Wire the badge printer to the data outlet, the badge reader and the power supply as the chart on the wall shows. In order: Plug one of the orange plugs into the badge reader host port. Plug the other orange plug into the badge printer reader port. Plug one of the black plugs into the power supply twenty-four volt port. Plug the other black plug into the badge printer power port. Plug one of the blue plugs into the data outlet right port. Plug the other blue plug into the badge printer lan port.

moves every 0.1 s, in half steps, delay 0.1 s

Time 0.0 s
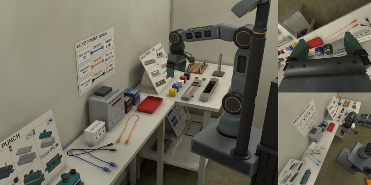C524 R547656646500600501435500424094e617594599

hold
B500500503
B499500511
B497500522
B496500534
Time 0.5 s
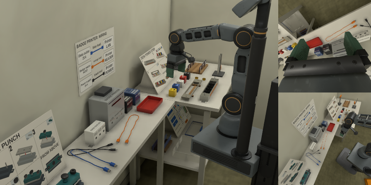C524 R546656644500600500437500423094e617594599

B495500544
R499500498 B494500553
B493500561
B493499568
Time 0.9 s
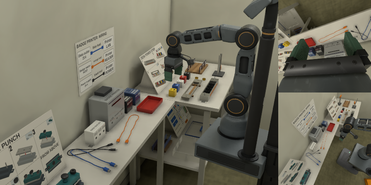C524 R541656631500600500448500415094e617594596

B492499573
B491499578
B491499581
B491499583
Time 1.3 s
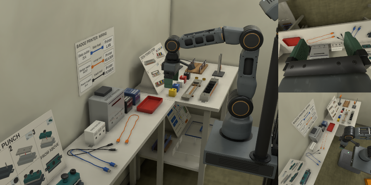C524 R538656609500600500467500405094e619594592

B491499581
R500500500 B491499580
B491499577
B492499572
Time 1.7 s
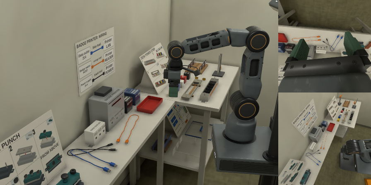C524 R539656585500600500491500400094e622594588

B493499566
B494499558
B494499550
B495500540
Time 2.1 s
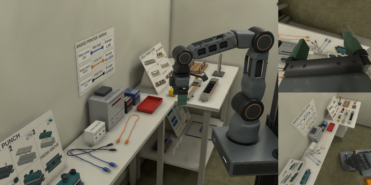C524 R543656567500600500509500400094e625594585

B497500530
R498500501 B498500519
B500500509
R499500502 B506500501
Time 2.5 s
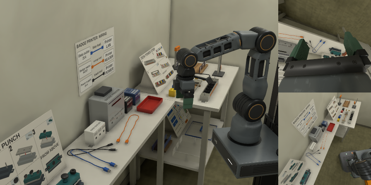C524 R546656560500600500517500402094e627594584

R499500502 B516500496
B529499493
B541499491
B551499491
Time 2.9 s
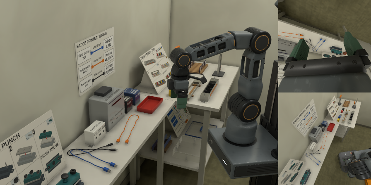C524 R538656561499600500515500401094e620594583

B559500491
B564499488
B566499486
B565499485
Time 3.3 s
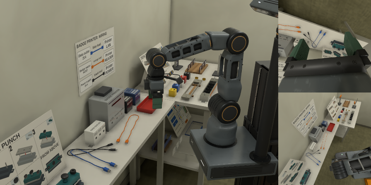C524 R512656560500600500512500401094e597594580

B562499488
B555499488
B547500490
B536500493
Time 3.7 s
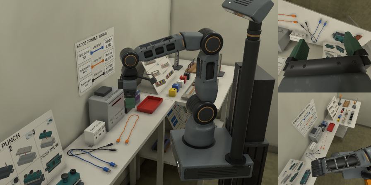C524 R486656561500600500508500400094e571594578

B524500495
B511500497
hold
hold
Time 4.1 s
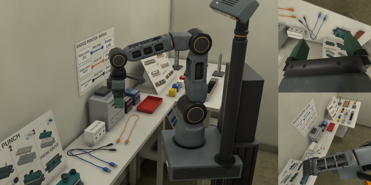C524 R477656562500600500507500400094e560594577

hold
hold
B500500500 E494500
E474500
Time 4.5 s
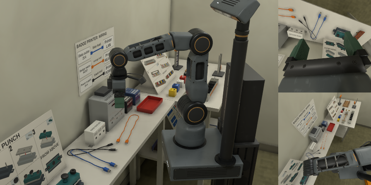C524 R478656562500600500507500400094e560594577

E444500
E409500
E379500
E359500
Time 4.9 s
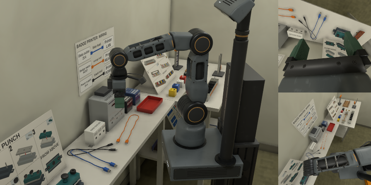C524 R478656562500600500507500400094e560594577

E352500
E359500
E378500
E407500
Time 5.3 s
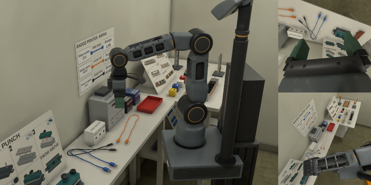C524 R478656562500600500507500400094e560594577

E443500
hold
hold
hold
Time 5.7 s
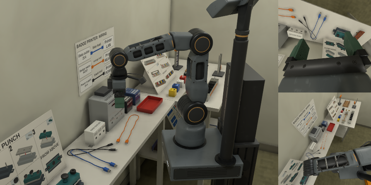C524 R478656562500600500507500400094e560594577

hold
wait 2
R501508508500506497460
R502520520499514492460
R504538534498526483460
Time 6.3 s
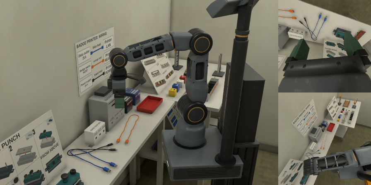C524 R478657563501600500504500400094e560594577

R505552545498538477500
R507566558496548473460
R510576564492556468460
R511582568491558467464
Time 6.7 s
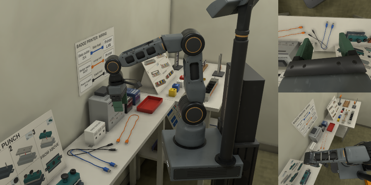C524 R480669573518598494475499403065e553594577

R511582568487558469500
R510580567483558471500
R508580566480558474500
R504580565477558474500
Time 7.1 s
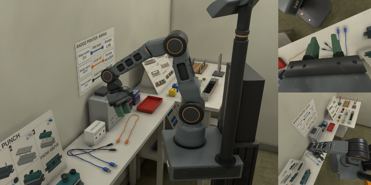C524 R482687587533590471436499423034e538597582

R501578565475558477500
R494578567472560480500
R490578569471560485500
R483574569470558489500
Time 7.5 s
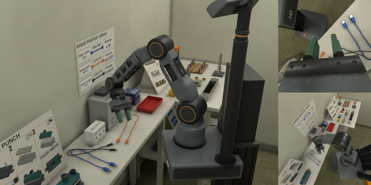C524 R482703601527576441409499458034e522606597

R476570571468558492500
R468568572467558496500
R461566571467558499500
R458564564470552502500
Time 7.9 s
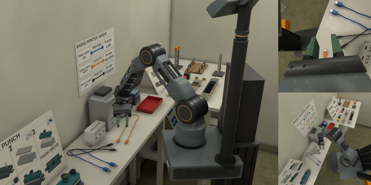C524 R476718616500558418400499499034e515621617

R460564555475544503500
R467558540483532505500
R477550525490520502500
R488538511496510502500
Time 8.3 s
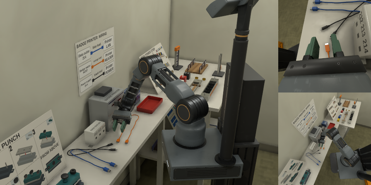C524 R469731627475543413404500528034e513639632

R495526503
R498512499
R498504499
hold
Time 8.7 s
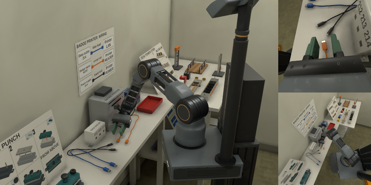C524 R468736628472542414405500531034e512645634

hold
R504508495500492500500
R509518492500486500500
R509522492500484500500
R508520493500488500500
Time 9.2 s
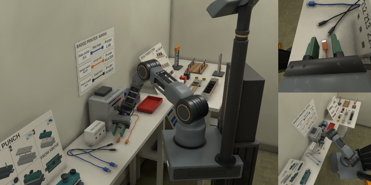C524 R469738627477542412403500526034e511647634

R504512495500492500500
hold
R500500500
hold
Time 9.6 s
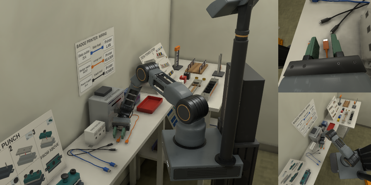C524 R470741626482542411402500520034e510650634

hold
R500504500
R500508500
R500510500
R500510500501500498500
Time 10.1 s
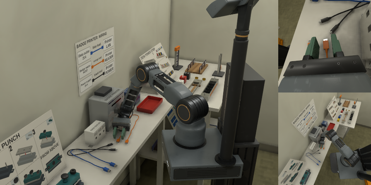C524 R470742626482542411402500520034e510651634

R500510500
R500508500
R500508500
R500508500
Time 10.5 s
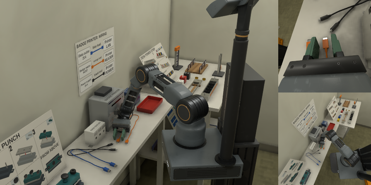C524 R470744626482543411402501520034e509652634

R500500500
hold
hold
hold
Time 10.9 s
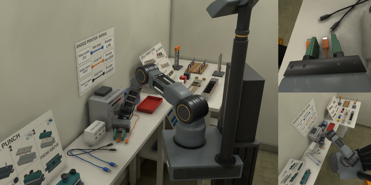C524 R470744626482543411402500520034e509652634

hold
hold
R500500500500500500466
hold
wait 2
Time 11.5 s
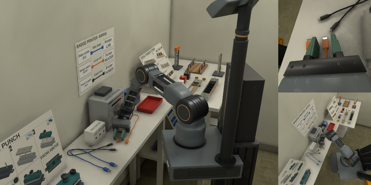C524 R470744626482543412402500520028e509652634

hold
hold
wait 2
R500492500
R502482501499502502500
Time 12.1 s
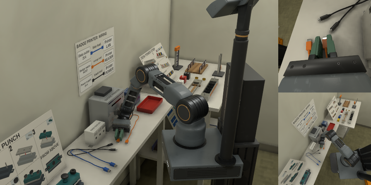C524 R470744626482543411402500520015e509652634

R502470510499506502500
R506462521500510500500
R513460544500520500500
R518466566500532500500
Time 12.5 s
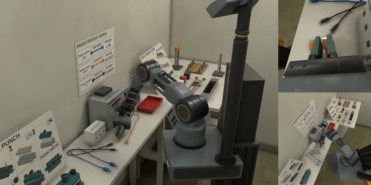C524 R471738628479543412403500524015e512647635

R525476593500544500500
R531486608500552500500
R535492619499556502500
R537492623500558500500
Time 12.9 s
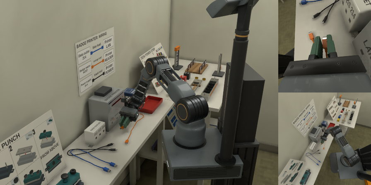C524 R476733646454543422414500551015e523643641

R536494624500558500500
R536494624500558500500
R537494625500558500500
R539494627500560500500
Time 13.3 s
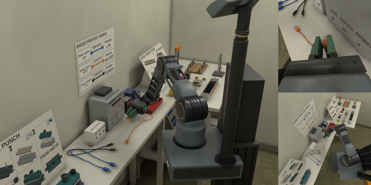C524 R484731672426542448442500582015e537645647

R542494626501560498500
R541494628501560498500
R541494628500560500500
R542494626500560500500
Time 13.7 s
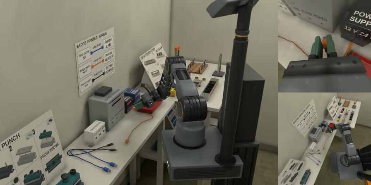C524 R493730699411543483482500598015e546647650

R541496624500558500500
R538500618500554500500
R526508601498546499500
R514516581498536499500
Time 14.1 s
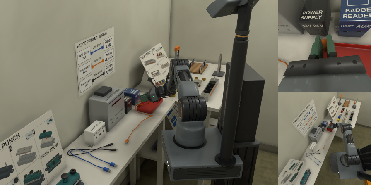C524 R503729725412542520523501597015e552651652

R500524554501524498500
R489528532501514498500
R485522516
R488516506
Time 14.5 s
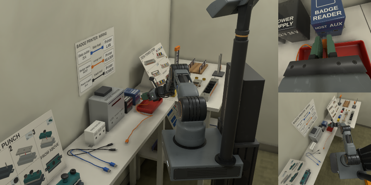C524 R504733738417543536541501591015e551659654

hold
R496504499
hold
hold
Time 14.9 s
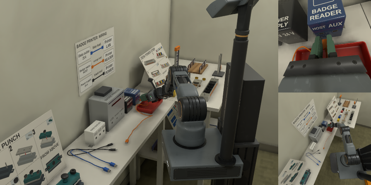C524 R503735739418543537541501591015e550661654

R494498495
R489494491502498501500
R485494493
R487498500
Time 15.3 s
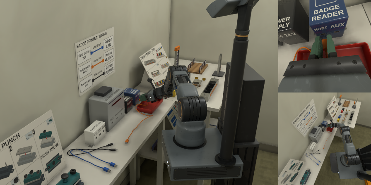C524 R501735738417543536541501591015e549660654

R489500504
R490500502
R493500502
R493498502
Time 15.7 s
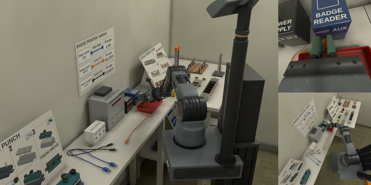C524 R499735738417543536540501591015e548661654

R493498502500500500500
hold
hold
R490500502
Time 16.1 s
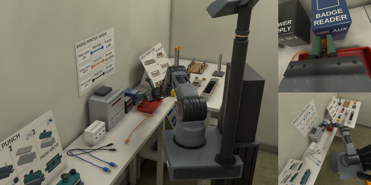C524 R499735738417543536541501591015e548661654

R486500504
R482500506
R481500508
hold
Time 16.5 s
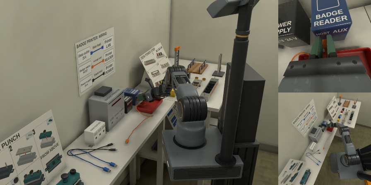C524 R498735738418544536541501591015e548661654

hold
hold
R497500500
R504500498
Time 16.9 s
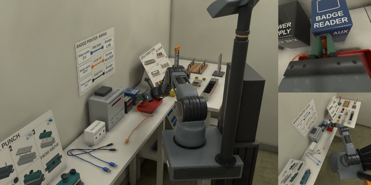C524 R497735739417543536541501591015e547662654

hold
R503500497
R503500497
hold
R504500498500498500519
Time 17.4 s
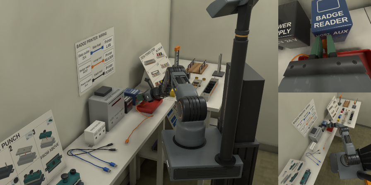C524 R497735739417542537541500591015e547662654

hold
R501500498498500499500
hold
hold
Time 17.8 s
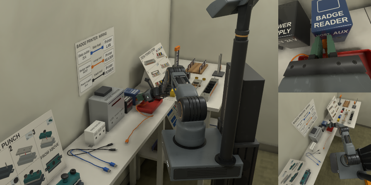C524 R497735739417543536540501591020e547662654

R500500500
hold
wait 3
R501490498
R504480495
